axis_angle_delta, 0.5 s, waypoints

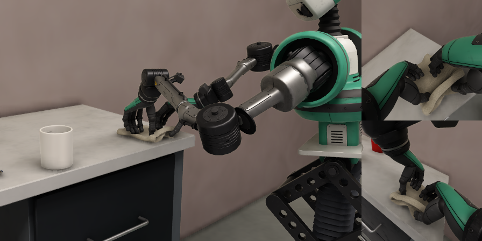R 496 162 23, 28 35 -89, 95 3 31, 40, tips 16 20 124, 21 76 125, 4 75 125, -13 76 121, -28 78 109. L 539 213 21, -6 -13 -99, -93 37 0, 48, tips 15 -15 124, 21 -78 125, 4 -78 125, -12 -79 122, -28 -81 109. Camera -249 1411 420, 47 -85 -24, -87 -49 4

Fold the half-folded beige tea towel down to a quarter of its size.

right position: -0.2 -0.6 -0.4; rotation: -0.39 0.12 0.91 3.0; gripper: 4.6; thumb: -0.3 -0.5 0.0; index: 0.0 0.0 0.0; middle: 0.0 0.0 0.0; ring: 0.0 0.1 0.0; little: 0.0 0.1 0.0
left position: 0.0 0.0 -0.1; rotation: -0.22 0.97 -0.01 0.1; gripper: 4.8; thumb: 0.0 0.0 0.0; index: -0.1 0.0 0.0; middle: 0.0 0.0 0.0; ring: 0.0 0.1 0.0; little: 0.0 0.0 0.0
